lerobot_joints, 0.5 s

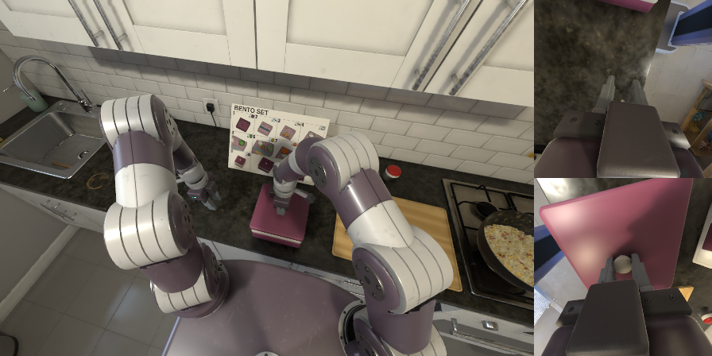R joints -37 33 29 88 -1 29 -52, 392 59 120, 2 0 -100, 100 0 2, 31. L joints 30 12 45 100 21 30 -139, 340 302 141, 0 -21 -98, -100 0 0, 30. Torso joints 872. Base. Camera 12 20 828, 57 15 -81, 25 -97 0
{"right_j1.pos": -37.0, "right_j2.pos": 33.3, "right_j3.pos": 29.0, "right_j4.pos": 87.6, "right_j5.pos": -1.1, "right_j6.pos": 29.3, "right_j7.pos": -51.8, "right_grip.pos": 32, "left_j1.pos": 29.8, "left_j2.pos": 11.9, "left_j3.pos": 45.5, "left_j4.pos": 100.2, "left_j5.pos": 21.4, "left_j6.pos": 30.1, "left_j7.pos": -139.1, "left_grip.pos": 32, "t1.pos": 872.2, "forward.pos": 0.0, "left.pos": 0.0, "turn_left.pos": 0.0}

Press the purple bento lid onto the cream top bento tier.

{"right_j1.pos": -37.0, "right_j2.pos": 34.6, "right_j3.pos": 29.0, "right_j4.pos": 86.7, "right_j5.pos": -0.9, "right_j6.pos": 29.0, "right_j7.pos": -51.9, "right_grip.pos": 22, "left_j1.pos": 29.8, "left_j2.pos": 12.1, "left_j3.pos": 45.4, "left_j4.pos": 100.0, "left_j5.pos": 21.3, "left_j6.pos": 30.3, "left_j7.pos": -139.0, "left_grip.pos": 32, "t1.pos": 872.0, "forward.pos": 0.0, "left.pos": 0.1, "turn_left.pos": 0.0}
